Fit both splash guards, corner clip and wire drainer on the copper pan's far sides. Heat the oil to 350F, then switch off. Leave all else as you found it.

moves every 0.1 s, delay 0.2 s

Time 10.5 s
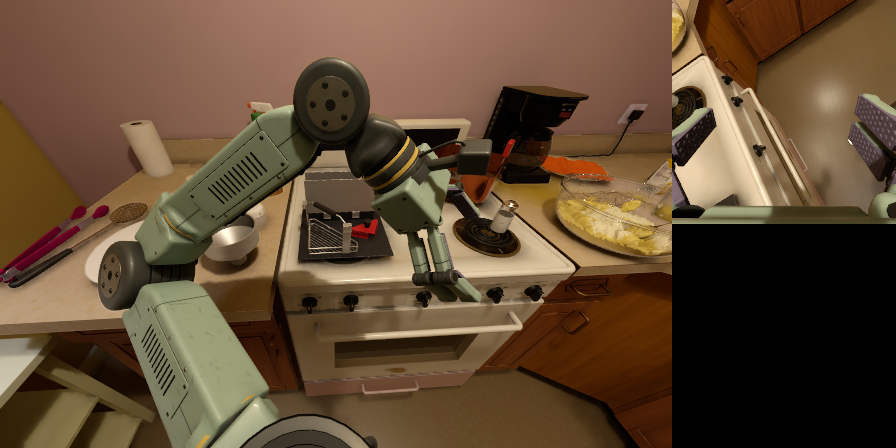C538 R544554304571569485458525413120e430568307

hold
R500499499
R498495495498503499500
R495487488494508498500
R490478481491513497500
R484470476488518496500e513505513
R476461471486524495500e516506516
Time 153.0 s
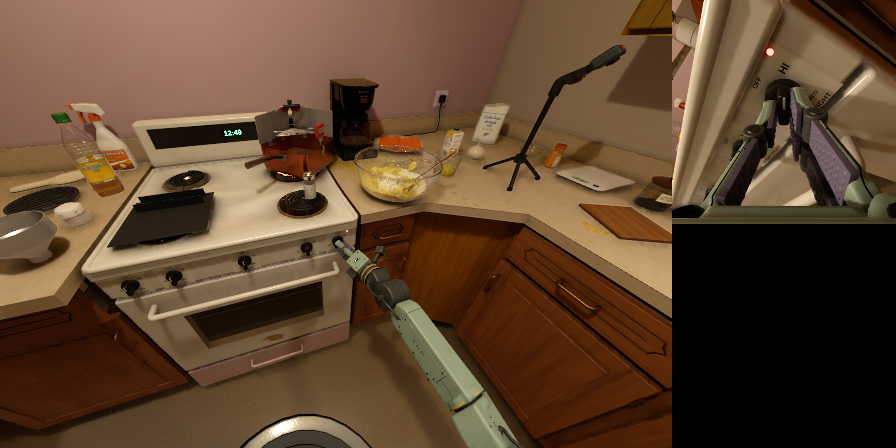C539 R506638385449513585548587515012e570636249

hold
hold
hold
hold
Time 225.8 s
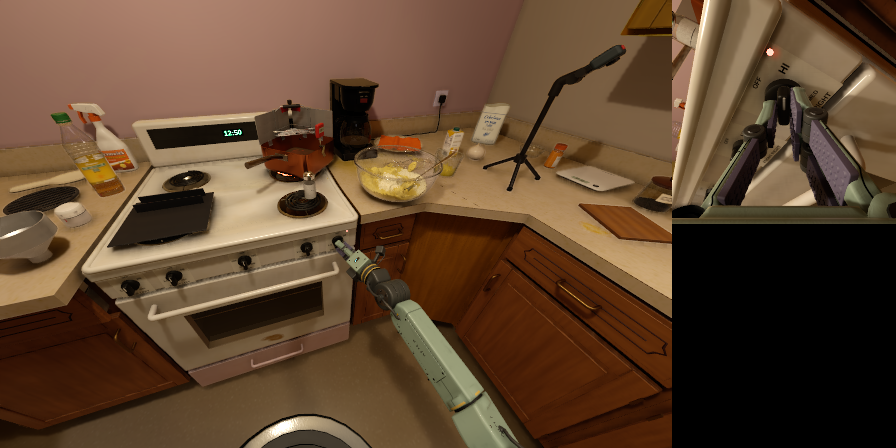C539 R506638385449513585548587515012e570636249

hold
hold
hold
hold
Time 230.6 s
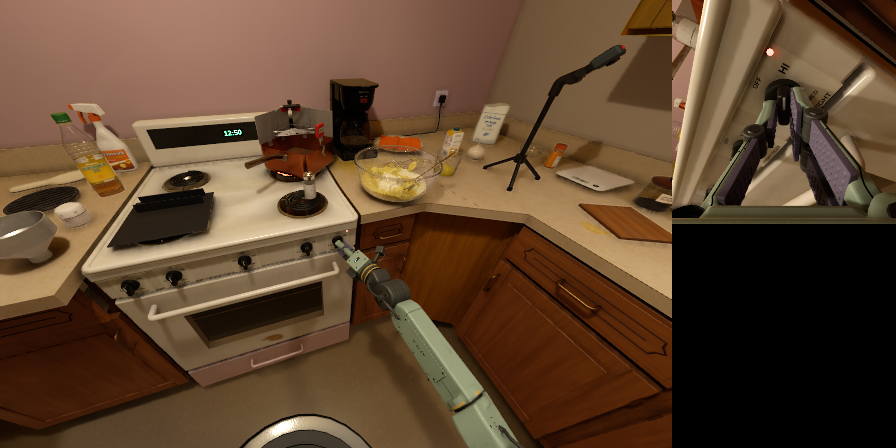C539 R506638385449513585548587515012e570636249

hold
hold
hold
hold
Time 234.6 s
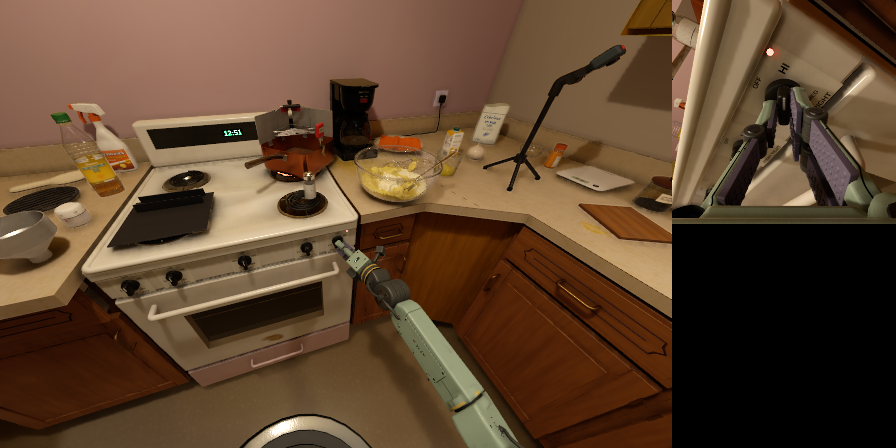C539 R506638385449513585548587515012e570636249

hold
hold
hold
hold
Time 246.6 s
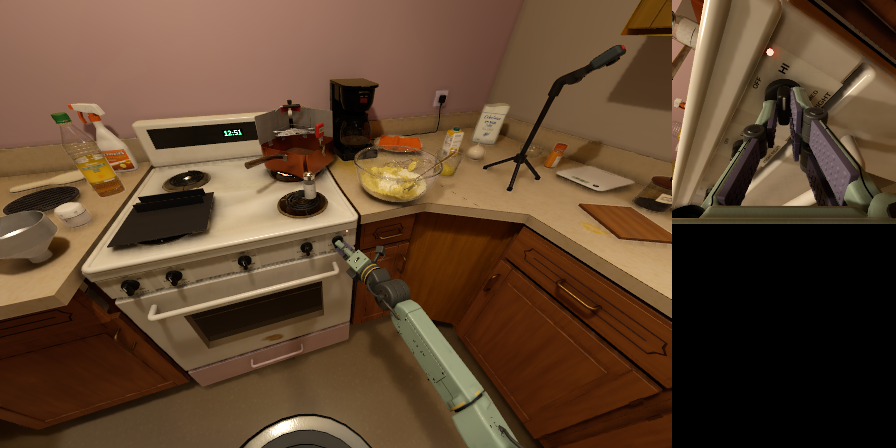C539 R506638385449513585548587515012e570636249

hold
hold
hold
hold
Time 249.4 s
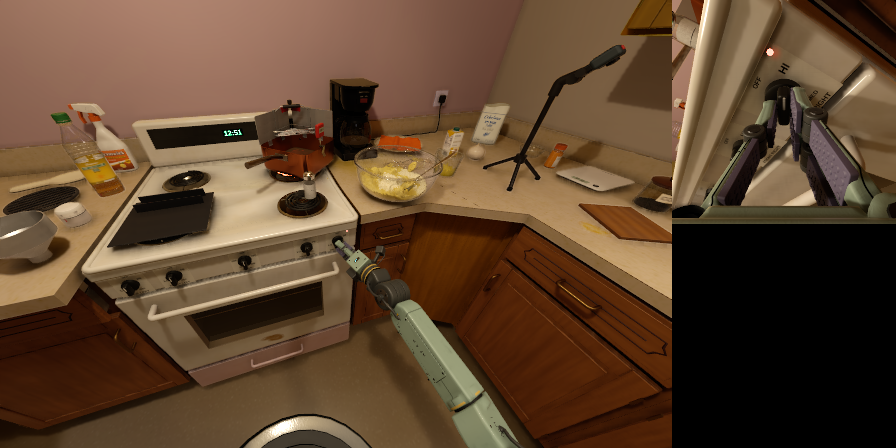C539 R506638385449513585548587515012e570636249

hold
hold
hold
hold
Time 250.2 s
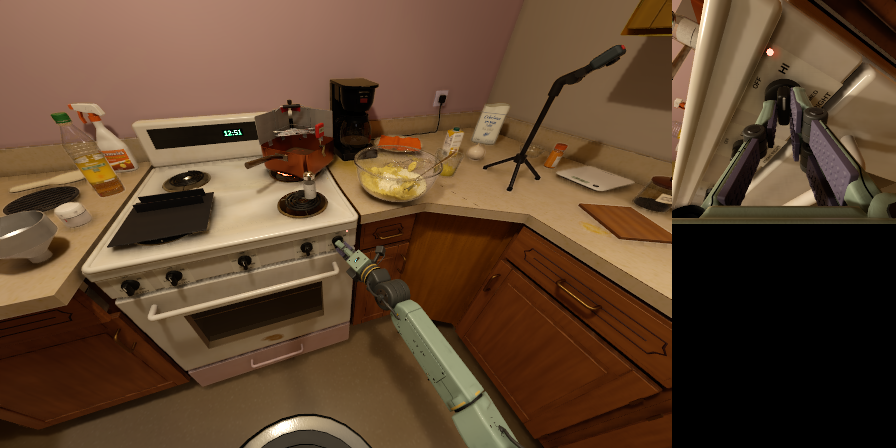C539 R506638385449513585548587515012e570636249

hold
hold
hold
hold
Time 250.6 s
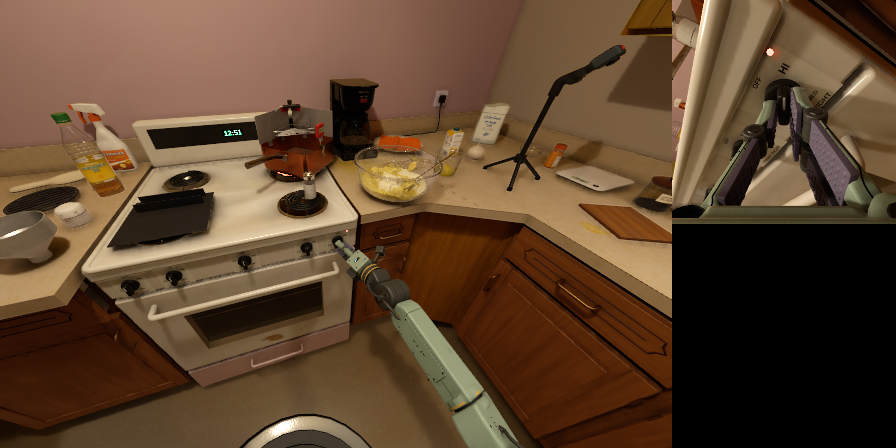C539 R506638385449513585548587515012e570636249

hold
hold
hold
hold
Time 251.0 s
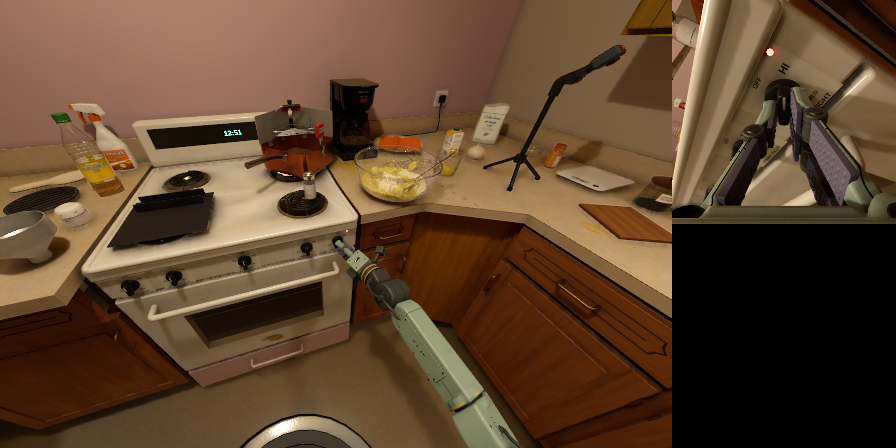C539 R506638385449513585548587515012e570636249

hold
hold
hold
hold
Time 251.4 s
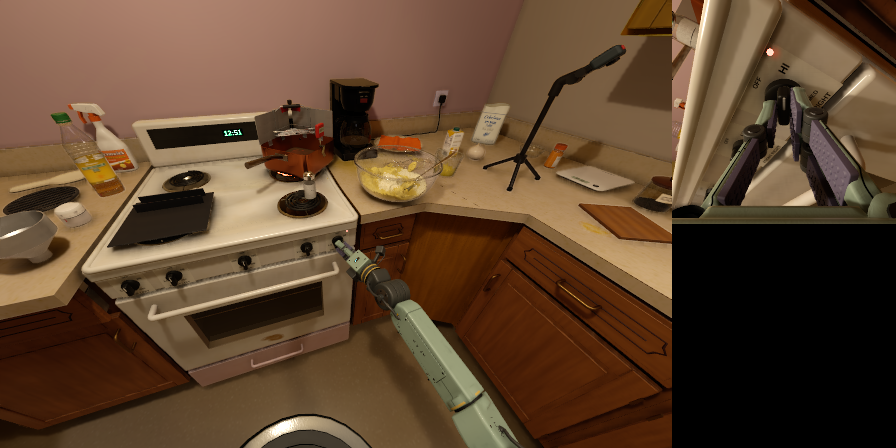C539 R506638385449513585548587515012e570636249

hold
hold
hold
hold
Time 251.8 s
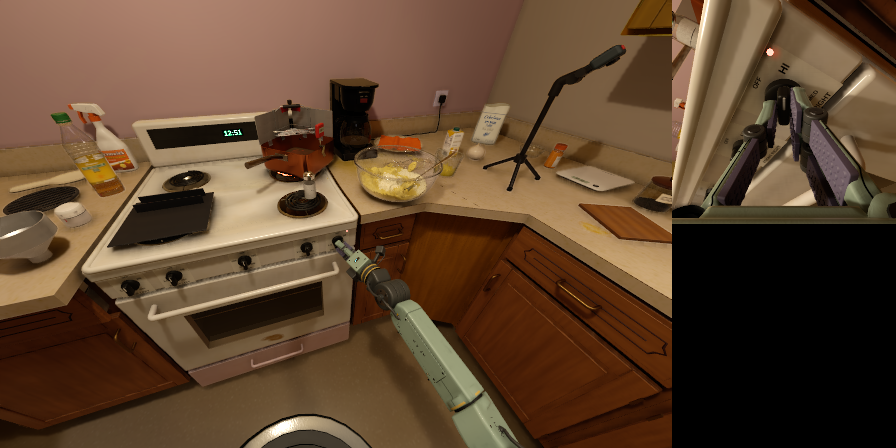C539 R506638385449513585548587515012e570636249

hold
hold
hold
hold
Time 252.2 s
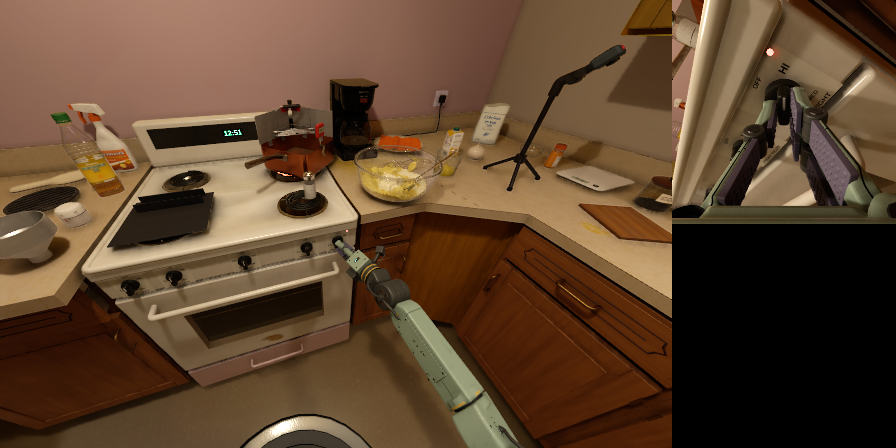C539 R506638385449513585548587515012e570636249

hold
hold
hold
hold
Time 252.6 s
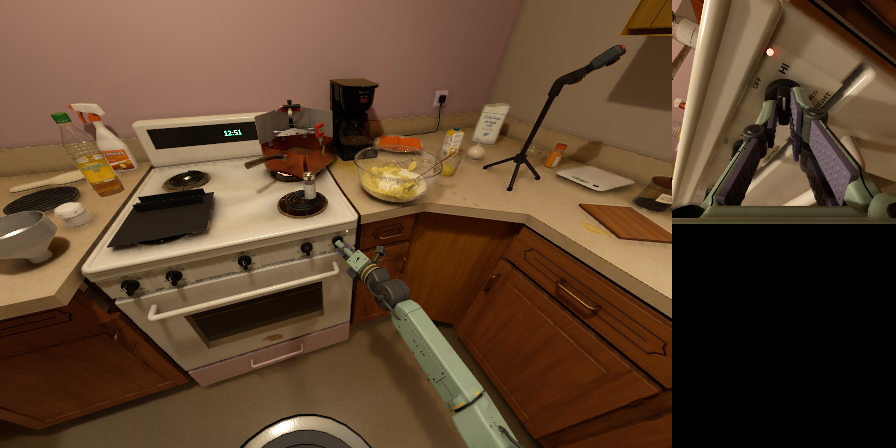C539 R506638385449513585548587515012e570636249

hold
hold
hold
hold
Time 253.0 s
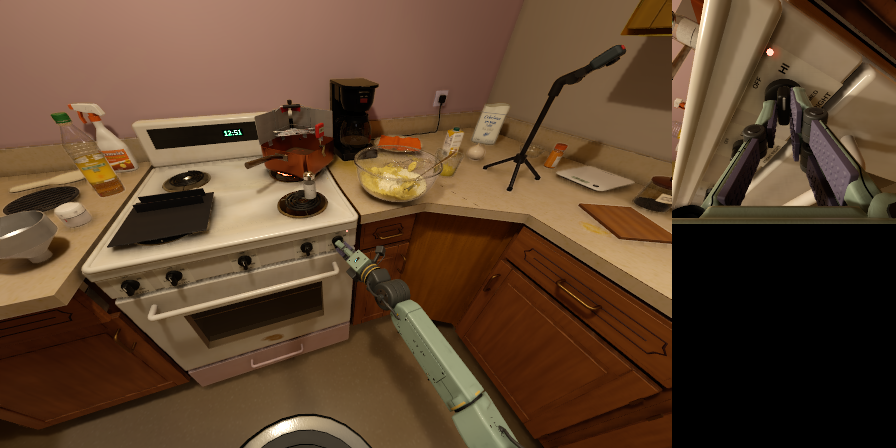C539 R506638385449513585548587515012e570636249

hold
hold
hold
hold
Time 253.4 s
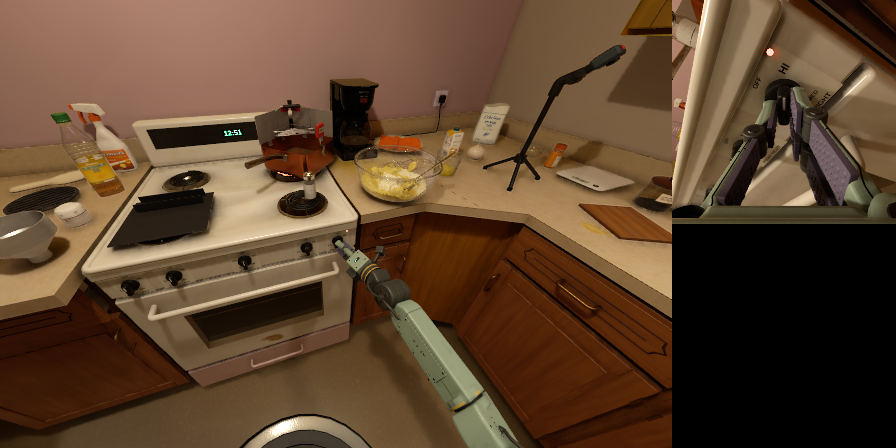C539 R506638385449513585548587515012e570636249

hold
hold
hold
hold
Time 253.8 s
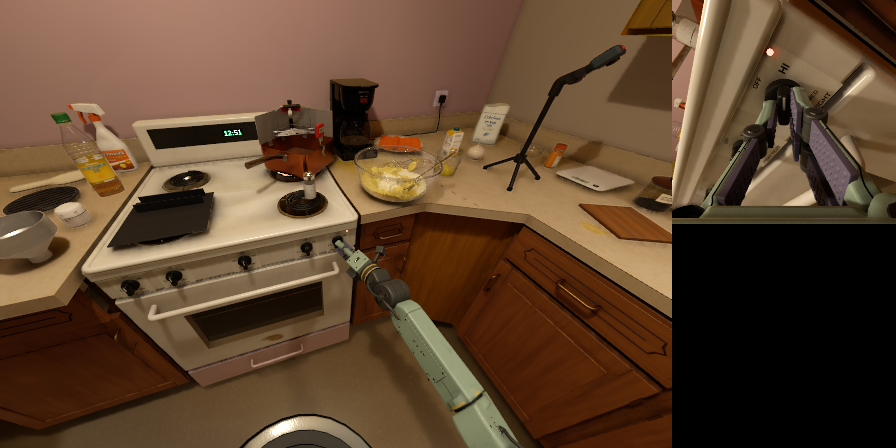C539 R506638385449513585548587515012e570636249

hold
hold
hold
hold
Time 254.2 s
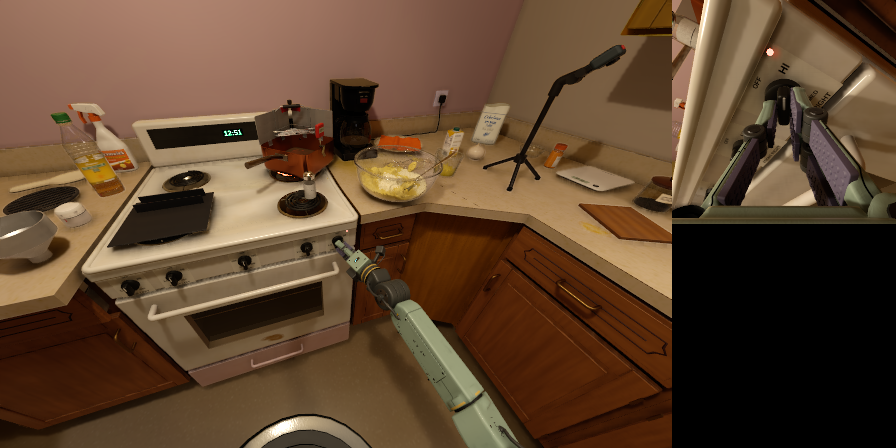C539 R506638385449513585548587515012e570636249

hold
hold
hold
hold
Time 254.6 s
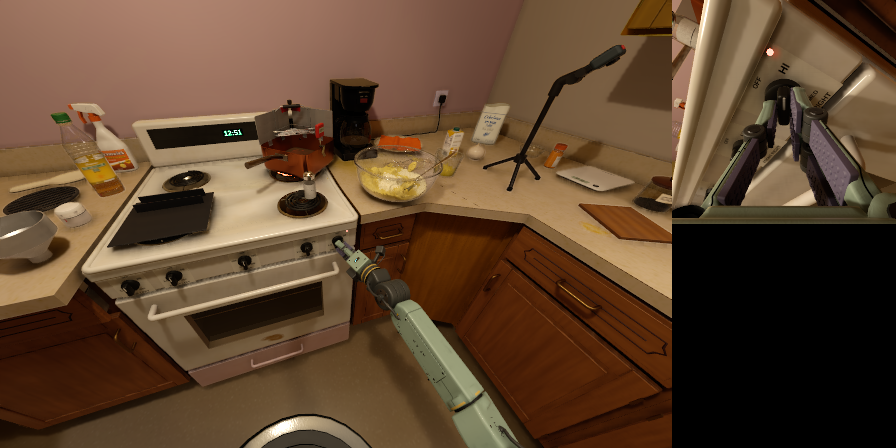C539 R506638385449513585548587515012e570636249

hold
hold
hold
hold
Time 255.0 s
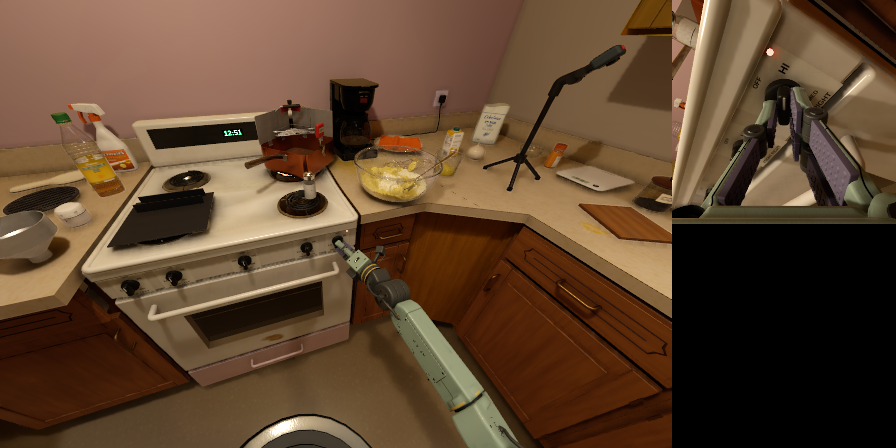C539 R506638385449513585548587515012e570636249

hold
hold
hold
hold
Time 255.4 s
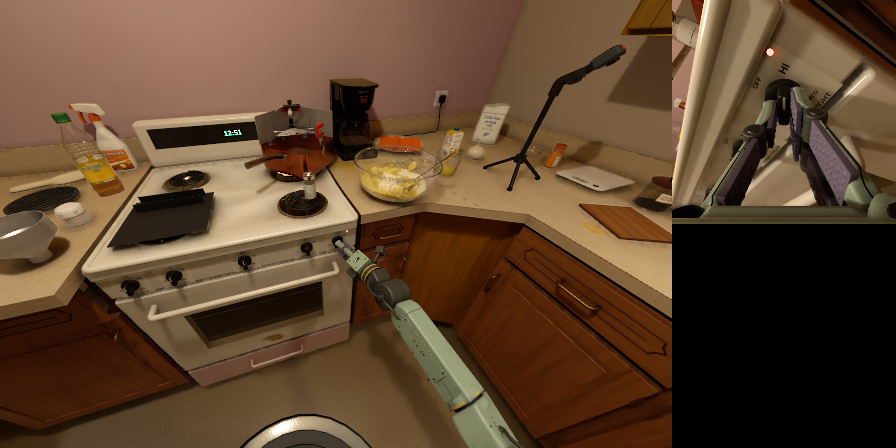C539 R506638385449513585548587515012e570636249

hold
hold
hold
hold
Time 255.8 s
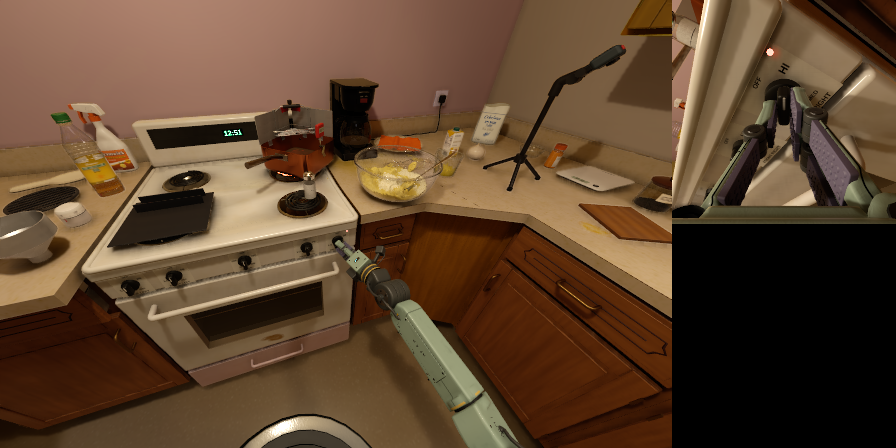C539 R506638385449513585548587515012e570636249

hold
hold
hold
hold
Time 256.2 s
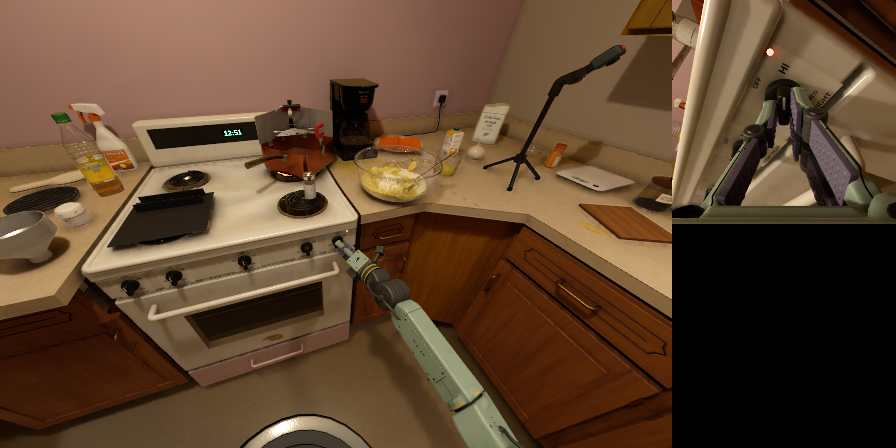C539 R506638385449513585548587515012e570636249

hold
hold
hold
hold
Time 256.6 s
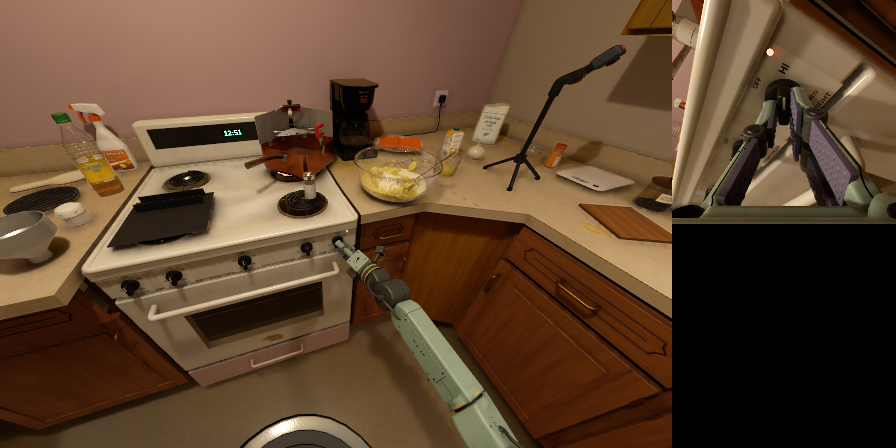C539 R506638385449513585548587515012e570636249

hold
hold
hold
hold
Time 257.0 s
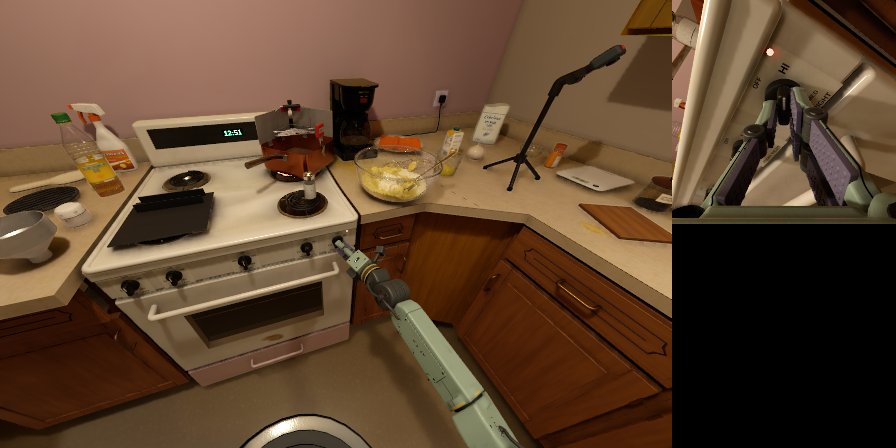C539 R506638385449513585548587515012e570636249

hold
hold
hold
hold
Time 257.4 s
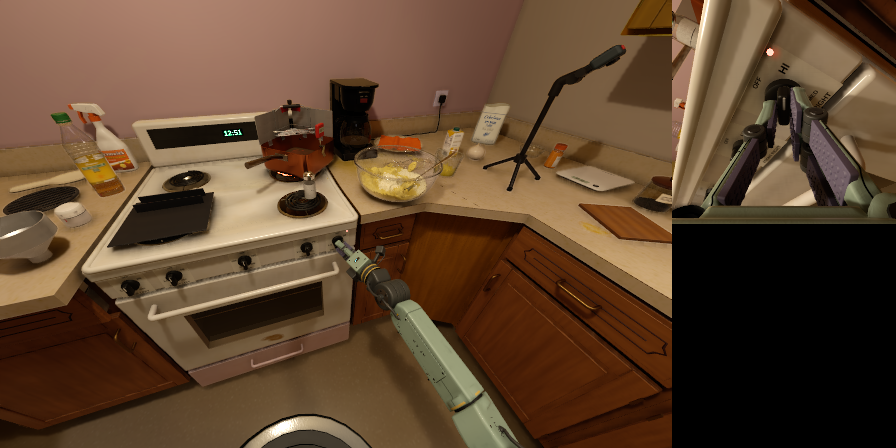C539 R506638385449513585548587515012e570636249

hold
hold
hold
hold
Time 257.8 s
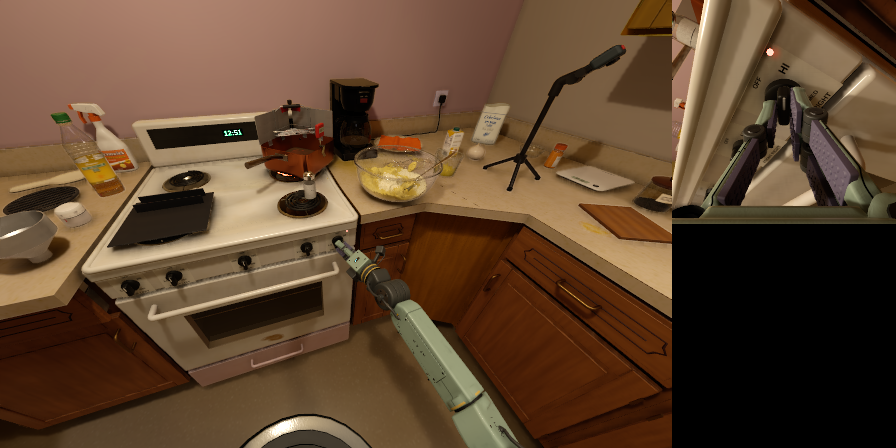C539 R506638385449513585548587515012e570636249

hold
hold
hold
hold
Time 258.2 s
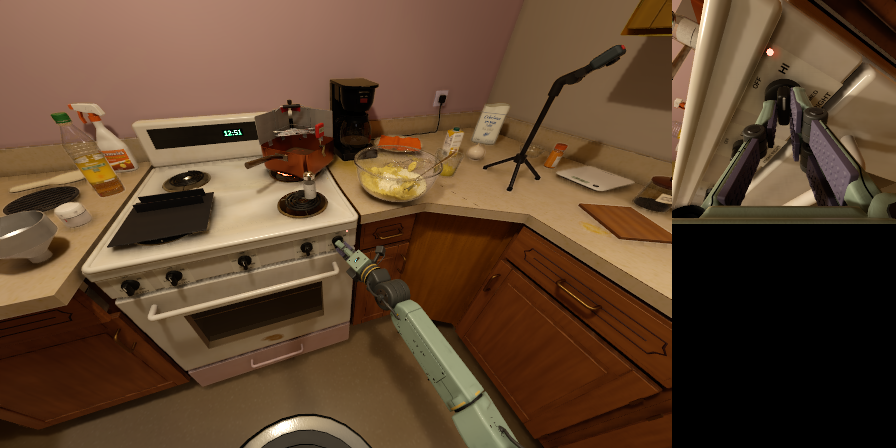C539 R506638385449513585548587515012e570636249

hold
hold
hold
hold
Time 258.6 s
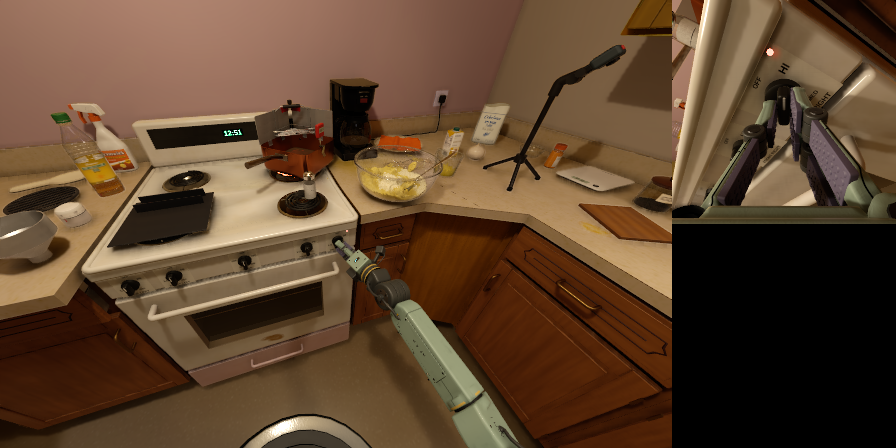C539 R506638385449513585548587515012e570636249

hold
hold
hold
hold
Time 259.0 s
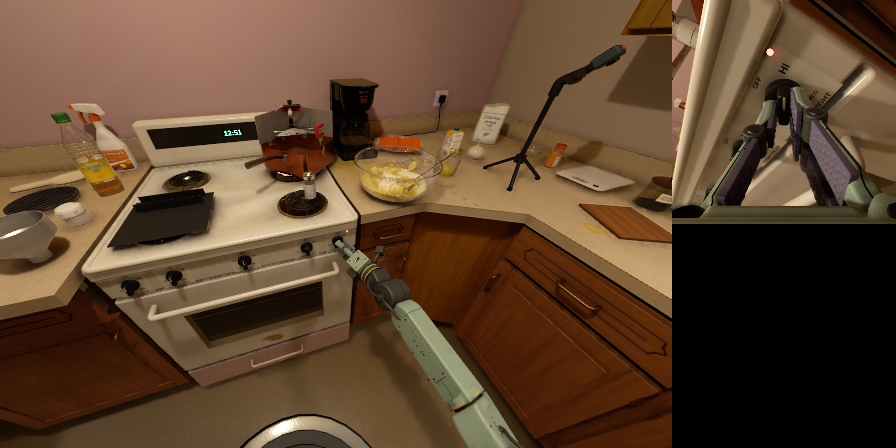C539 R506638385449513585548587515012e570636249

hold
hold
hold
hold
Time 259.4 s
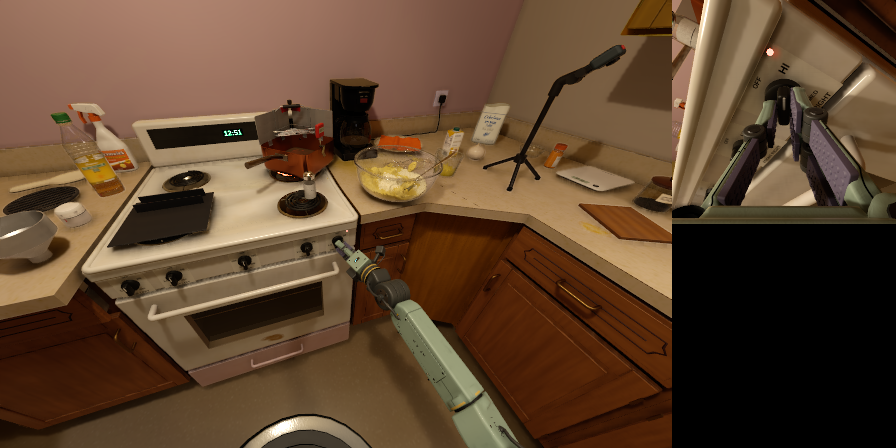C539 R506638385449513585548587515012e570636249

hold
hold
hold
hold
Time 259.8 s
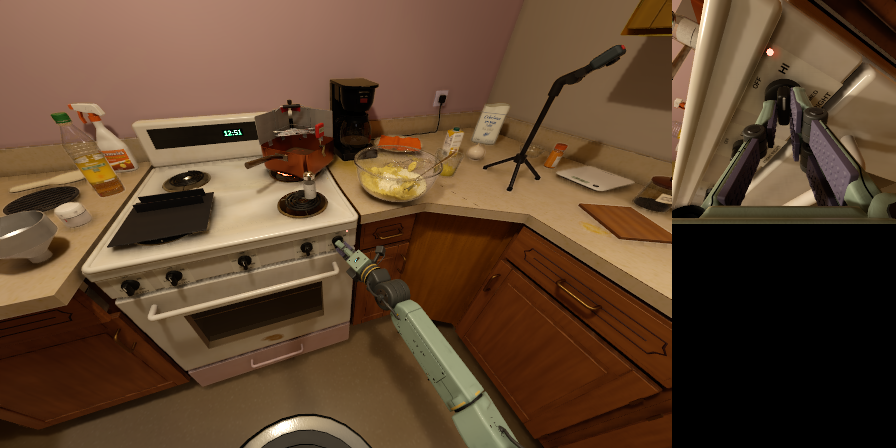C539 R506638385449513585548587515012e570636249

hold
hold
hold
hold
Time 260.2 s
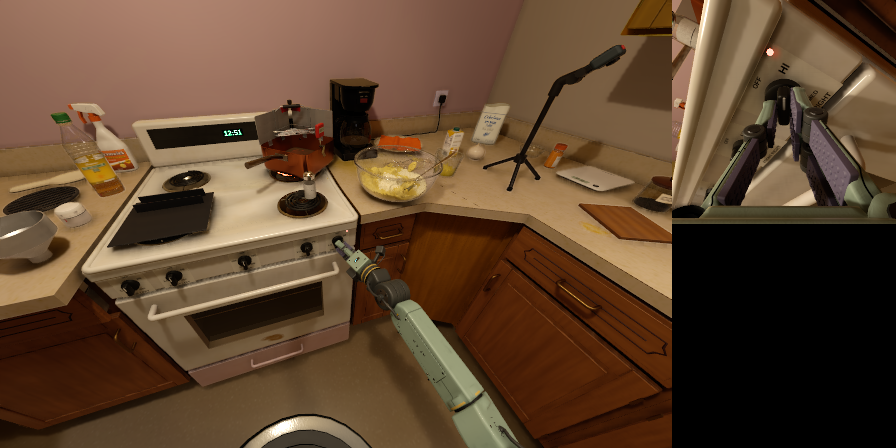C539 R506638385449513585548587515012e570636249

hold
hold
hold
hold
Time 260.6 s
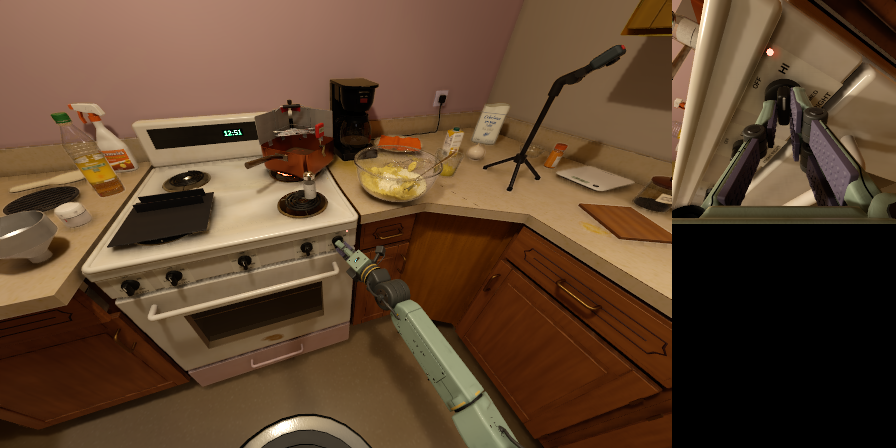C539 R506638385449513585548587515012e570636249

hold
hold
hold
hold
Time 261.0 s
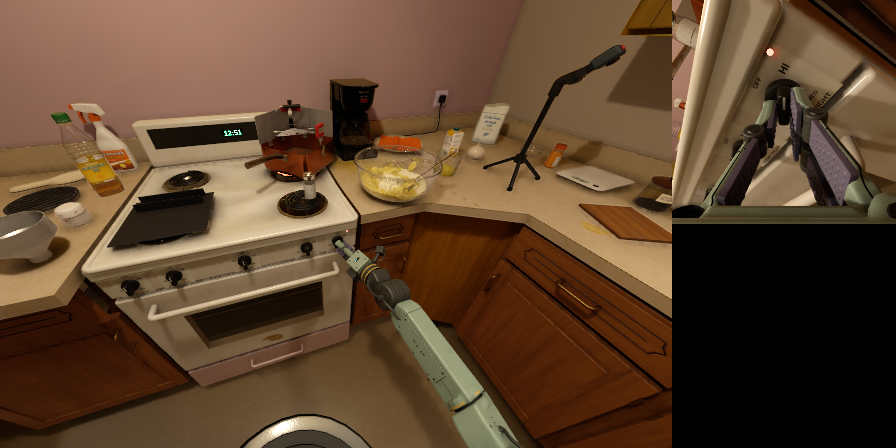C539 R506638385449513585548587515012e570636249

hold
hold
hold
hold
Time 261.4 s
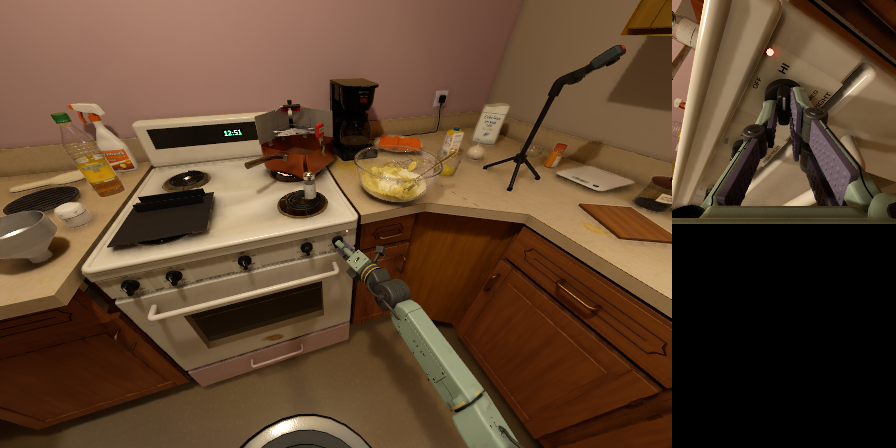C539 R506638385449513585548587515012e570636249

hold
hold
hold
hold
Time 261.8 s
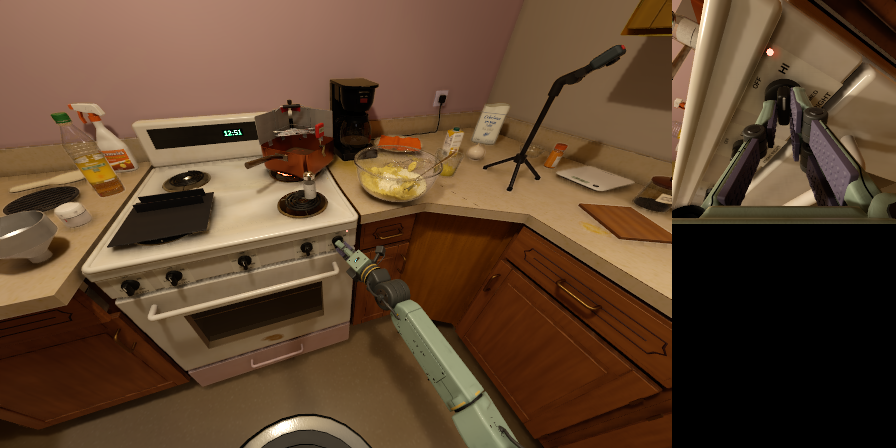C539 R506638385449513585548587515012e570636249

hold
hold
hold
hold
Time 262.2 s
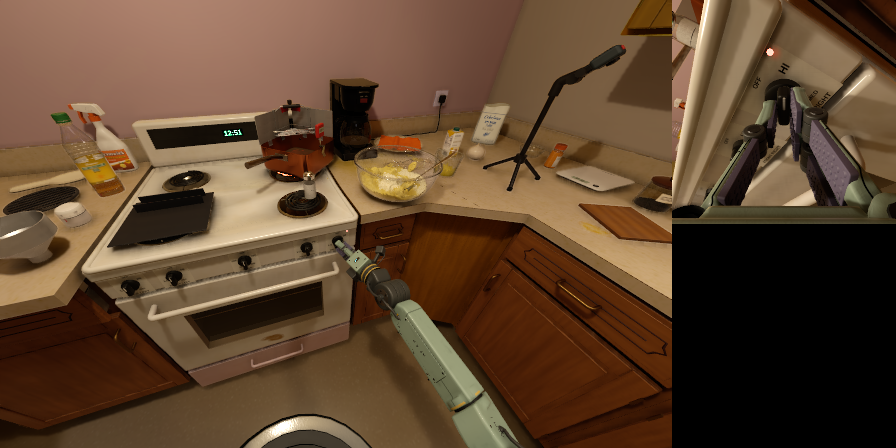C539 R506638385449513585548587515012e570636249

hold
hold
hold
hold
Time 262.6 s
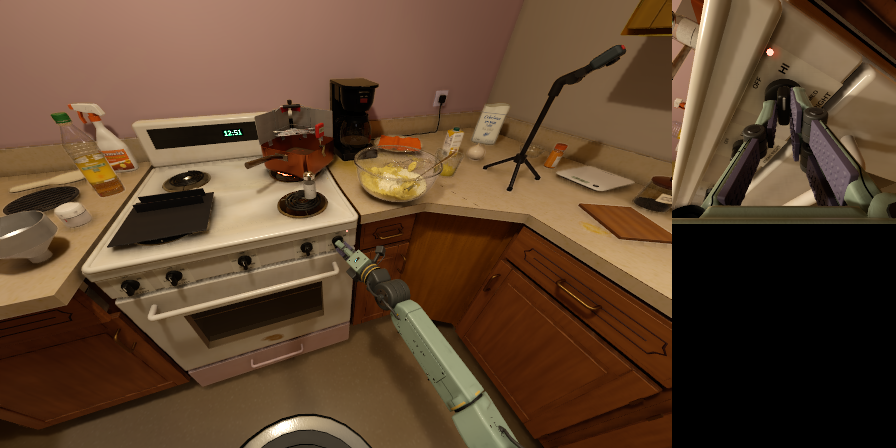C539 R506638385449513585548587515012e570636249

hold
hold
hold
hold
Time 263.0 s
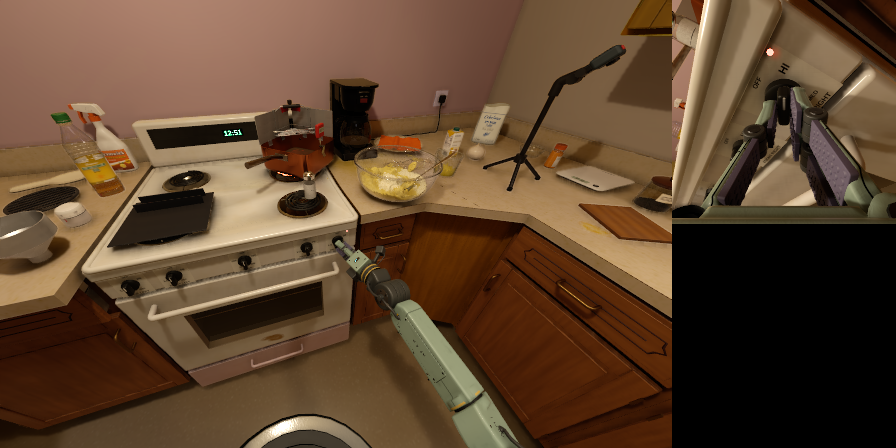C539 R506638385449513585548587515012e570636249

hold
hold
hold
hold
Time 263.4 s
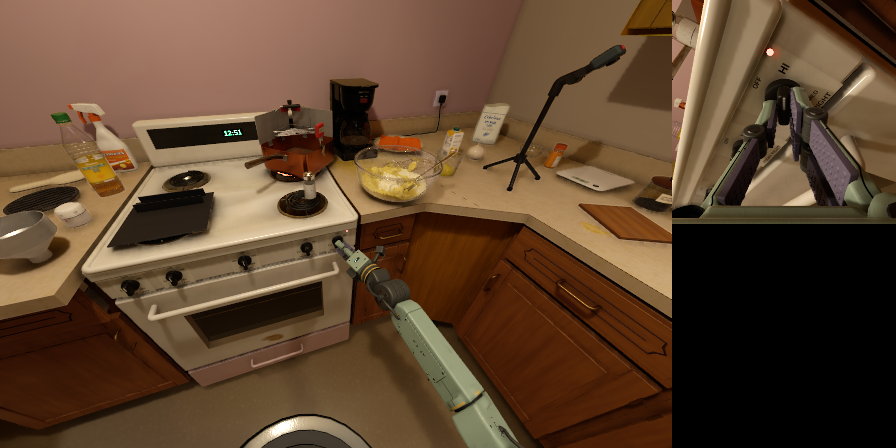C539 R506638385449513585548587515012e570636249

hold
hold
hold
hold
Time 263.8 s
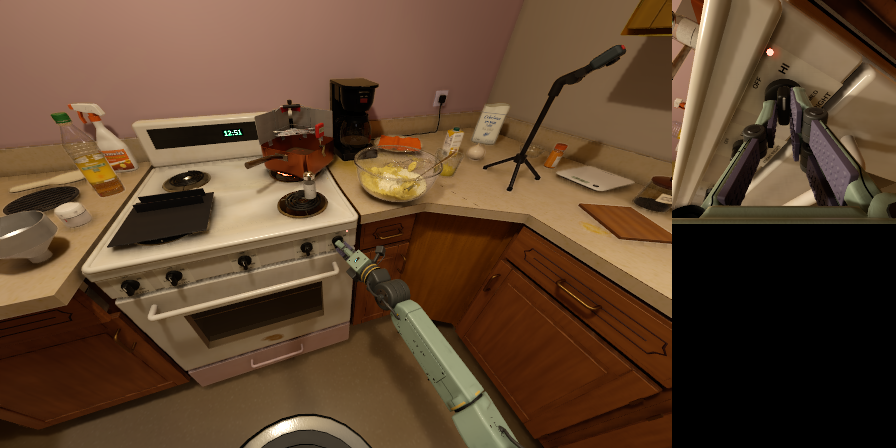C539 R506638385449513585548587515012e570636249

hold
hold
hold
hold
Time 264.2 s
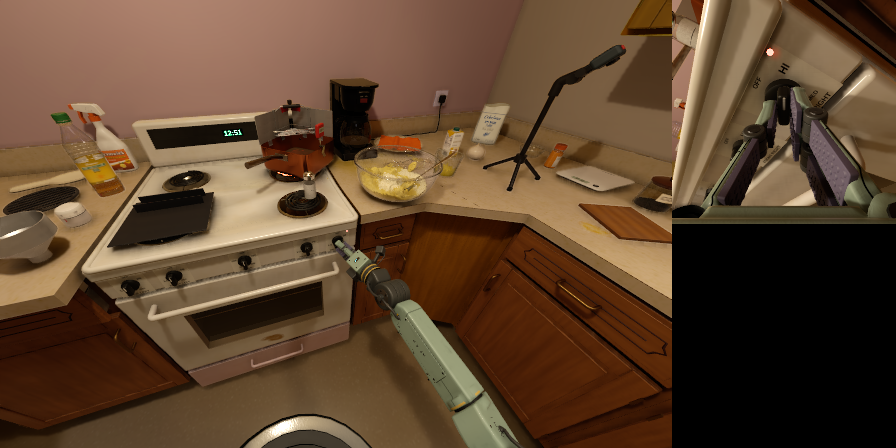C539 R506638385449513585548587515012e570636249

hold
hold
hold
hold
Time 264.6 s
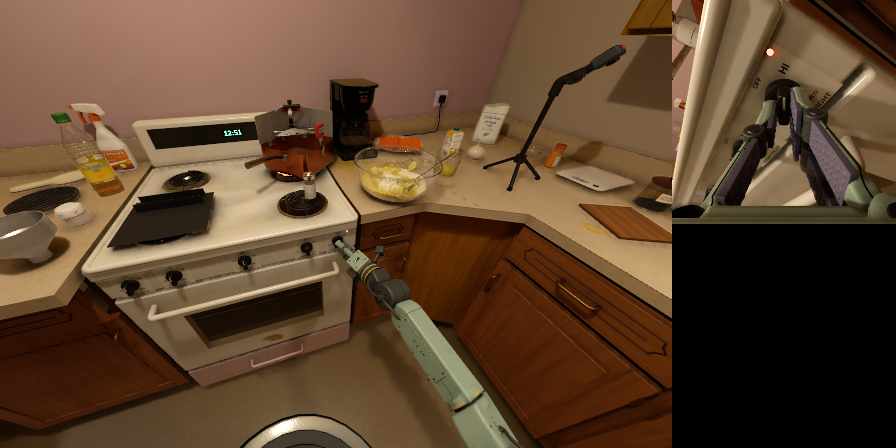C539 R506638385449513585548587515012e570636249

hold
hold
hold
hold
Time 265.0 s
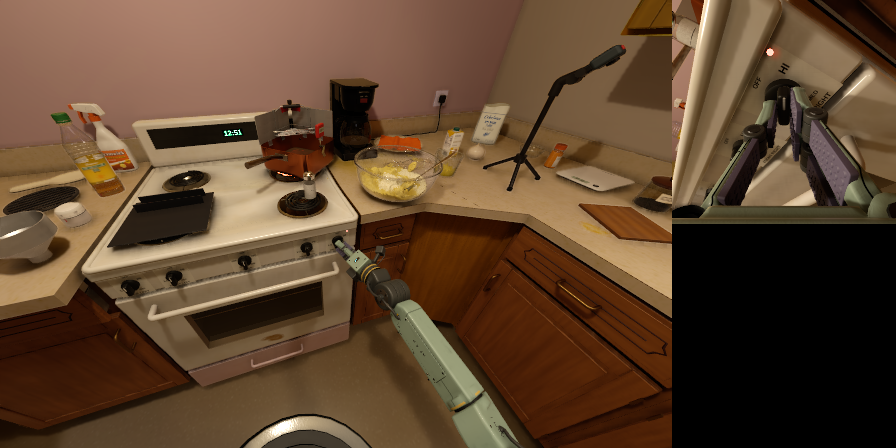C539 R506638385449513585548587515012e570636249

hold
hold
hold
hold
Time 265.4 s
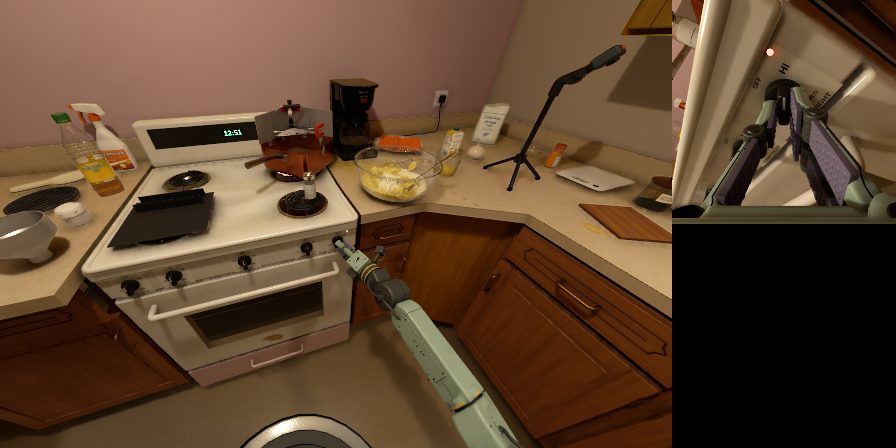C539 R506638385449513585548587515012e570636249

hold
hold
hold
hold
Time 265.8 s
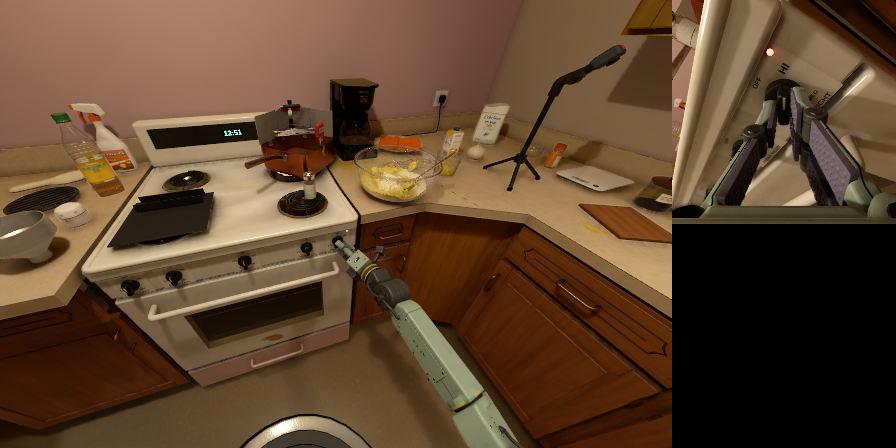C539 R506638385449513585548587515012e570636249

hold
hold
hold
hold
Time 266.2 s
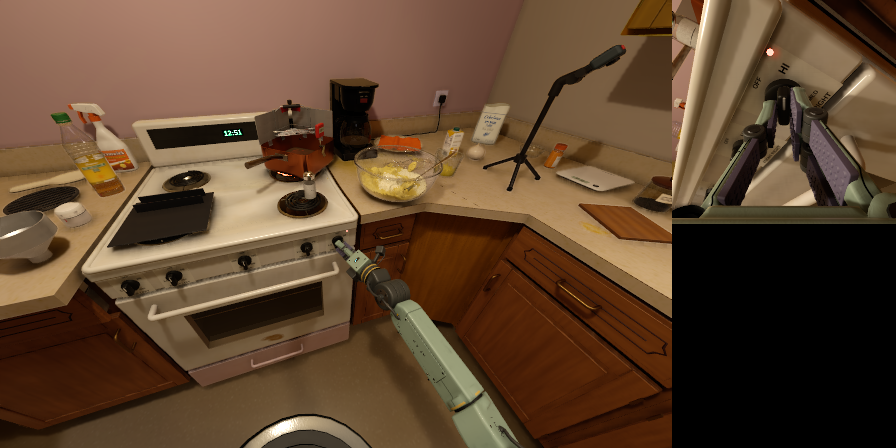C539 R506638385449513585548587515012e570636249

hold
hold
hold
hold
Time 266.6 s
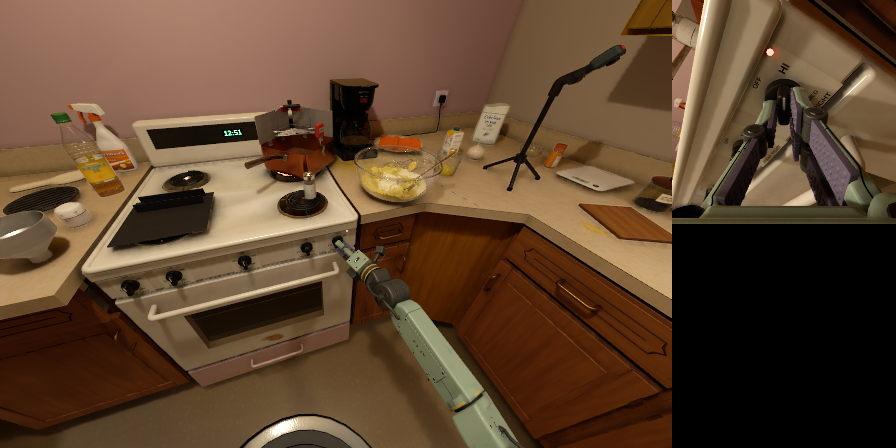C539 R506638385449513585548587515012e570636249

hold
hold
hold
hold
